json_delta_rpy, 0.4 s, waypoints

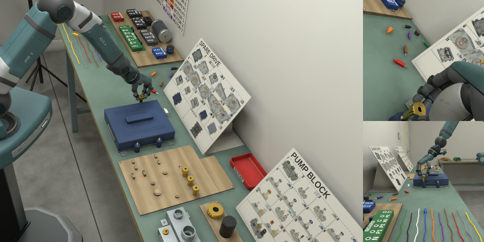R 354 493 77, 3 1 -100, 52 86 2, 18, tips 15 29 124, 24 62 126, 6 62 126. Base. Camera 782 -706 1109, -15 73 -67, 94 30 12

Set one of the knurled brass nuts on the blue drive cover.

{"arm": {"position": {"x": 0.0, "y": -0.6, "z": -6.2}, "grip": 0.02, "thumb": {"thumb_x": 0.0, "thumb_y": 3.8, "thumb_z": -0.9}, "index": {"index_x": -0.5, "index_y": -2.2, "index_z": -0.5}, "middle": {"middle_x": 0.0, "middle_y": -3.0, "middle_z": -1.0}}}
